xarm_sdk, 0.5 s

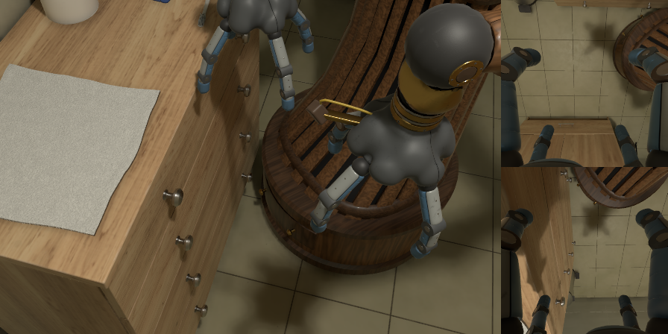R 401 74 176, 1 2 -100, 2 100 2, 195, tips 0 -110 179, 109 0 179, 0 109 179, -109 0 179. L 405 424 209, 4 -6 -100, 1 -100 6, 176, tips 0 98 179, 97 0 179, 0 -97 179, -97 0 179. Camera 755 694 837, -28 -52 -81, -87 49 -1
right.set_servo_cartesian([400.7, 74.0, 175.5, 178.9, 0.5, 179.0])
right.set_gripper_position(850)
right.move_thumb(0.0, -109.6, 178.9)
right.move_index(109.4, 0.0, 179.0)
right.move_middle(0.0, 109.4, 179.0)
right.move_ring(-109.4, 0.0, 179.0)
left.set_servo_cartesian([405.3, 424.0, 209.1, 176.4, -2.2, 0.9])
left.set_gripper_position(764)
left.move_thumb(0.0, 97.9, 179.1)
left.move_index(97.5, 0.0, 179.1)
left.move_middle(0.0, -97.4, 179.1)
left.move_ring(-97.5, 0.0, 179.1)

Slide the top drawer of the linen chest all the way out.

right.set_servo_cartesian([399.6, 74.1, 216.4, 174.6, 3.6, 175.7])
left.set_servo_cartesian([433.2, 386.2, 151.1, 159.9, -12.4, 7.0])
left.set_gripper_position(627)
left.move_thumb(0.0, 84.5, 179.2)
left.move_index(76.5, 0.0, 179.1)
left.move_middle(0.0, -76.5, 179.1)
left.move_ring(-76.5, 0.0, 179.1)
